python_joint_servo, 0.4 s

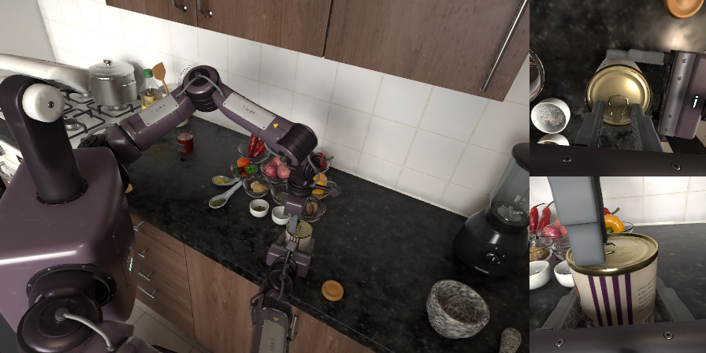R joints 76 33 -112 99 20 -11 -105, 563 103 54, 55 81 -17, 83 -56 0, 72. L joints 119 19 -117 82 -77 29 -63, 546 105 118, 1 0 -100, -55 -84 0, 30. Torso joints 714. Camera 267 -521 792, 22 76 -61, 97 -23 6
right.servo_j([1.320, 0.571, -1.947, 1.731, 0.356, -0.198, -1.832])
right.gripper.move(0.072)
left.servo_j([2.083, 0.327, -2.041, 1.436, -1.343, 0.508, -1.098])
left.gripper.move(0.030)
torso.move(0.714)

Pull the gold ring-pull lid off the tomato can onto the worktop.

right.servo_j([1.321, 0.571, -1.946, 1.731, 0.354, -0.198, -1.830])
right.gripper.move(0.062)
left.servo_j([2.077, 0.326, -2.044, 1.438, -1.339, 0.505, -1.096])
left.gripper.move(0.000)
